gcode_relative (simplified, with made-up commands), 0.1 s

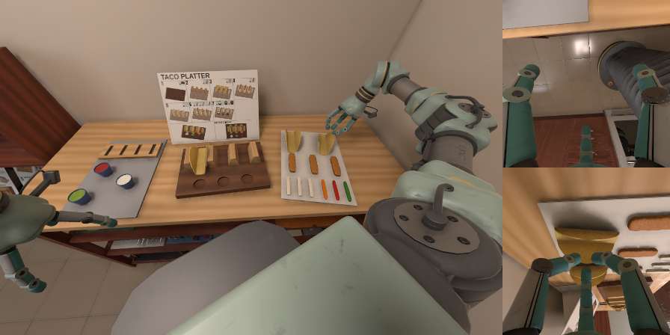R 442 -633 102, 21 27 -94, -40 90 17, 20, tips 0 -18 146, 16 9 146, -16 9 147. L 381 260 168, 0 0 -100, 0 -100 0, 142, tips 0 82 147, 71 -41 147, -71 -41 147. Base. Head -29 50. Camera 93 -38 554, 56 -31 -77, -48 -88 0

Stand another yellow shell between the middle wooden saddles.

T1 G91 G1 X-6.0 Y-6.0 Z-0.6 A0.0 B-0.3 C-1.1 S19.9
